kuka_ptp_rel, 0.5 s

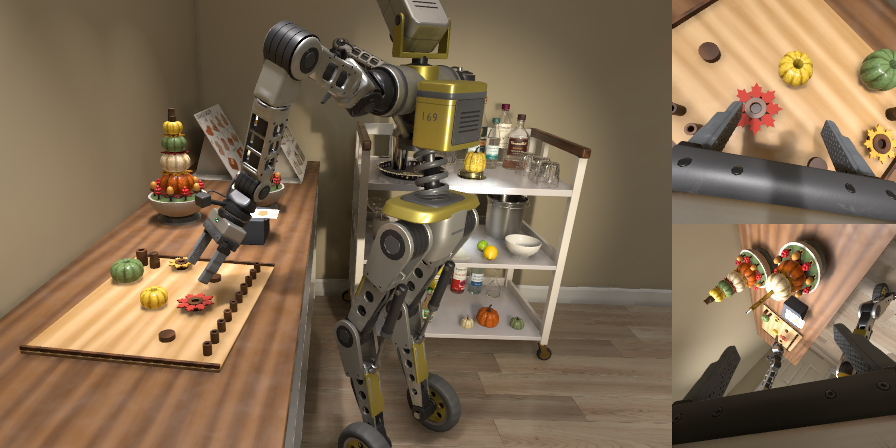R joints 86 25 -56 53 -66 96 -133, 557 -97 395, -12 75 -65, -26 -65 -71, 110. L joints 40 117 -111 116 4 -35 144, 104 633 80, 17 56 -81, 96 -28 1, 93. Torso joints 438. Base. Camera -742 1089 520, 66 -67 -34, -71 -71 4

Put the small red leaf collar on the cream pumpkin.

L: PTP_REL {A1 0.67, A2 -2.52, A3 -2.91, A4 -6.04, A5 5.18, A6 0.72, A7 4.19}
